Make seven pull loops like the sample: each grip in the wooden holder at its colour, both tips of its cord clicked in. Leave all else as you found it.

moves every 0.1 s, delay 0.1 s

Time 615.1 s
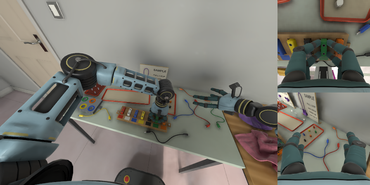C545 R587590333463547580591500542112t519434631i519566631m481566631r481434631e621581216 L526620317500600499596500473011t519514631i519487631m481487631r481514631e453542314

Lt500502500i500498500m500498500r500502500
Lt500504500i500496500m500496500r500504500
Lt500504500i500495500m500495500r500505500
Lm500496500
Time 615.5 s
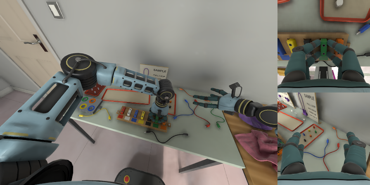C545 R587590333463547580591500542112t519434631i519566631m481566631r481434631e621581216 L526620317500600499596500473015t519516630i519485630m481485631r481515631e453542314

Lt500503500m500496500r500504500
Li500496501m500496501r500504501
L499500500t500502501i500496501r500504501
L499495499t500502501i500495501m500496501r500504501
L499485499r500504501
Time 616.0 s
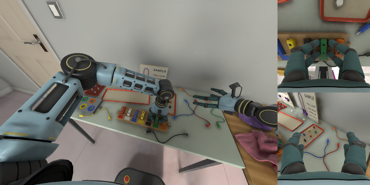C545 R587590333463547580591500542112t519434631i519566631m481566631r481434631e621581216 L526620317500600499596500473020t519519630i519483630m481482630r481518630e453542314

L499471499t500499500i500499500m500498500r500501500
L499458499t500499500m500501500
L500450499t499500500m500501500
L500451499t500501500
